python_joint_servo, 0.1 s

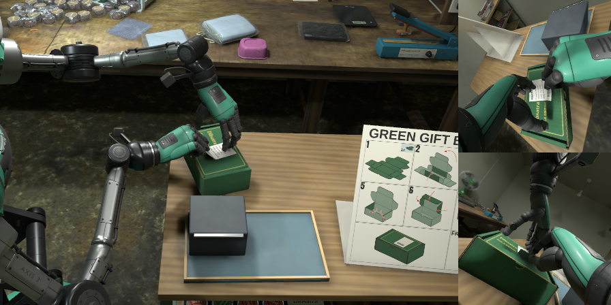R joints 43 23 -63 114 144 65 -110, 558 35 908, 74 12 -67, 66 9 75, 0, tips 15 42 123, 17 52 125, 6 45 63, -10 42 56, -22 41 51. L joints 74 27 -50 83 67 -84 -15, 592 77 913, -5 14 -99, -53 83 14, 80, tips 15 1 125, 21 -94 125, 4 -94 125, -13 -95 121, -28 -96 107. Torso joints 203. Base. Camera 288 -811 1639, 28 72 -64, 94 -32 6
right.servo_j([0.747, 0.393, -1.094, 1.986, 2.518, 1.129, -1.918])
right.gripper.move(0.000)
right.move_thumb(0.015, 0.042, 0.123)
right.move_index(0.017, 0.052, 0.125)
right.move_middle(0.006, 0.045, 0.063)
right.move_ring(-0.010, 0.042, 0.056)
right.move_little(-0.022, 0.041, 0.051)
left.servo_j([1.283, 0.468, -0.870, 1.446, 1.172, -1.459, -0.267])
left.gripper.move(0.080)
left.move_thumb(0.015, 0.001, 0.125)
left.move_index(0.021, -0.094, 0.125)
left.move_middle(0.004, -0.094, 0.125)
left.move_ring(-0.013, -0.095, 0.121)
left.move_little(-0.028, -0.096, 0.107)
torso.move(0.203)
base.move(0.000, 0.000, 0.000)

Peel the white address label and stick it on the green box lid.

right.move_thumb(0.016, 0.053, 0.119)
right.move_index(0.019, 0.039, 0.120)
right.move_middle(0.006, 0.044, 0.063)
right.move_ring(-0.010, 0.042, 0.057)
right.move_little(-0.021, 0.041, 0.052)
left.servo_j([1.279, 0.466, -0.871, 1.448, 1.168, -1.455, -0.265])
left.move_thumb(0.015, 0.001, 0.124)
left.move_index(0.021, -0.095, 0.125)
left.move_little(-0.028, -0.095, 0.107)
